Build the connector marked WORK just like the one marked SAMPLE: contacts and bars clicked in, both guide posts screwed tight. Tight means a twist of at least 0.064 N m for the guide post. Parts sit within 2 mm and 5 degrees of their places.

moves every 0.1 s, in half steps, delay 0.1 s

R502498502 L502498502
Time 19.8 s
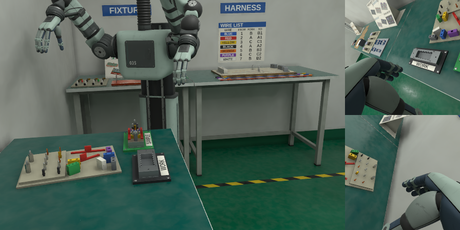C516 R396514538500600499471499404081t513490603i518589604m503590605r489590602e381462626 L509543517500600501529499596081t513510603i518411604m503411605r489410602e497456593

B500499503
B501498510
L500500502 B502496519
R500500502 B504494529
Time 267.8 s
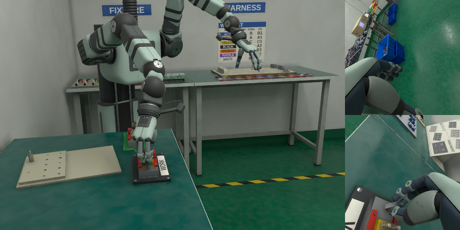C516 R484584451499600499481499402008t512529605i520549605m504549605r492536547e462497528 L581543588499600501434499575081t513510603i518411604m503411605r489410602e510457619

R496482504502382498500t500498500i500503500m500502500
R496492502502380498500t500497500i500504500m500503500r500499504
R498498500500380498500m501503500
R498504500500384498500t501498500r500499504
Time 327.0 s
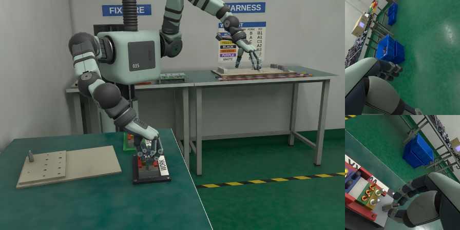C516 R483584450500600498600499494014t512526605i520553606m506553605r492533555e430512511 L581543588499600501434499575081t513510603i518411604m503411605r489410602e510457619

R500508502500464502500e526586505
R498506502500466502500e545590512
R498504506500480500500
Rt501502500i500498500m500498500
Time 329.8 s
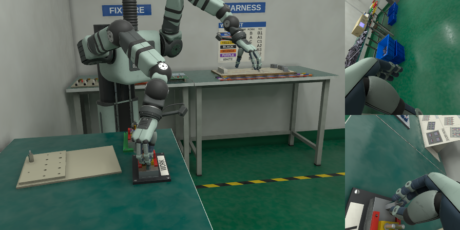C516 R483586451500600499460499408004t511530604i520548606m505546605r492536547e459503525 L581542588499600501434499575081t513510603i518411604m503411605r489410602e510457619

R500476502500406498500i500501500
R500474504502384498500t500499500
R500484506502380498500t500499500i500503501m500502500r500499501
R500494502500380500500t501497500i500504500m500505500r500499504
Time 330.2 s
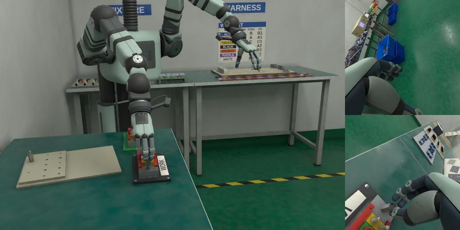C516 R483582451500600499524499403007t511529604i520549606m505547605r492536547e446491522 L581542589499600500434499575081t513510603i518411604m503411605r489410602e510456619

R500500500500380500500r500498506
R500508502500378500500r500499506
R498512504500384500500r500500505
R494514506500412500500r500500503
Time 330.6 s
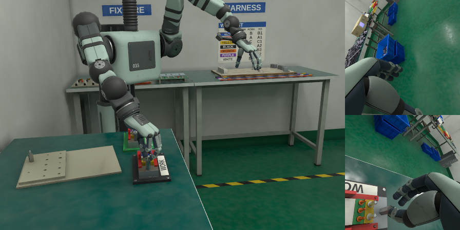C516 R484582450500600498590499456014t512526604i520553605m505552605r492534553e433496515 L581543588499600501434499575081t513510603i518411604m503411605r489410602e511457619

R494512506500444502500m500501500e485578481
R496508506500460500500e491568489
R498504506500464500500e500568492
R500506504500466500500
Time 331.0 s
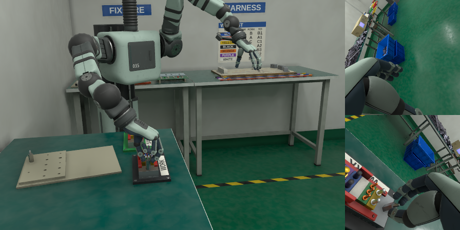C516 R483584450500600498600500496014t512526604i520553605m505553605r492534555e430512511 L581542588499600501434499575081t513510603i518411604m503411605r489410602e510457619

R502508500500466502500e534590506
R498508502500470502500
R498502508502484498500
Rt500502500i500497500m500498500
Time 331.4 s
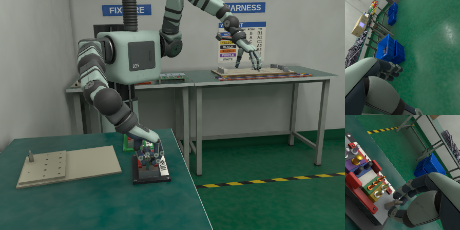C516 R483586450500600499598500519014t512526604i520553605m505553605r492534555e435529512 L581543588499600501434499575081t513510603i518411604m503411605r489410602e510457619

Rt500505500i500494500m500496500e498490500
hold
R500496506500502500500t500505500i499494500m500496500
R502496506498508502500t501500500i499499499m500496500
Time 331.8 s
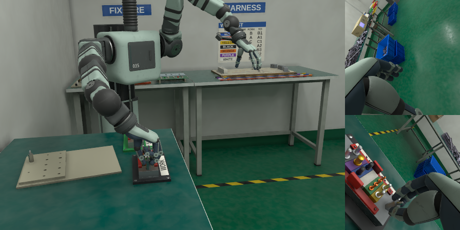C516 R483586450501600499598500519008t512529605i521550606m505550605r492534555e436530512 L581542588500600500434499575081t513510603i518411604m503411605r489410602e510457619

R502498506498522502500m500496500e470452490
R498498506500538500500t500500499m500496500
R498498508500544498500m500496500e490434501
R498496506500546498500t501506498i500498499m500499499
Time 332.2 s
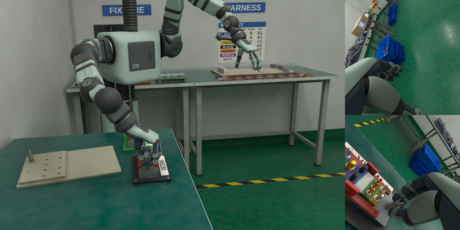C516 R483586450500600499600500500008t512527605i520549605m505546606r492534555e431520511 L581543588499600501434499575081t513510603i518411604m503411605r489410602e510457619

R500498506502548500500t502512497i499495499m500496498r500500498
R502498506502572500500t503517495i499493498m500493496e533422522
R502498506500600500500t503517495m499492496r500500497
R502498506500614500500t503517494
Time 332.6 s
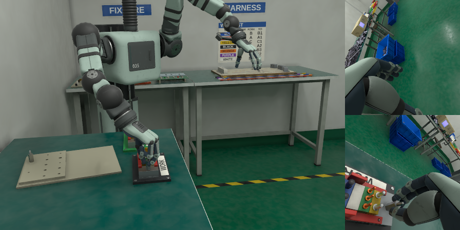C516 R483586450501600500590499455005t512530604i520548605m506546606r492534554e433504513 L581542588500600501434499575081t513510603i518411604m503411605r489410602e510457619

R502498506500618502500i498493497r500500498
R502498504500618502500t503515494r500500498
R504498504500618502500t503515495i498492497r500500498
R504496502498620502500
